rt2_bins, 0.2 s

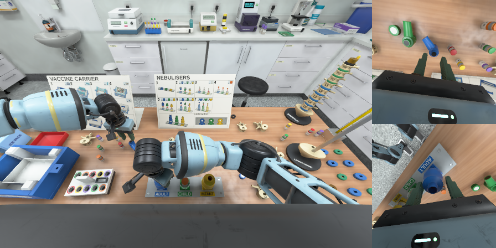R 312 100 82, -1 1 -100, 54 84 0, 56. L 506 284 79, 0 0 -100, 11 99 0, 33. Base. Head 0 50. Camera 169 0 592, 64 0 -77, 0 -100 0

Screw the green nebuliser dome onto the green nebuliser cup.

0 128 128 129 129 128 127 125 128 128 128 128 128 128 178 128 128 128 128 128
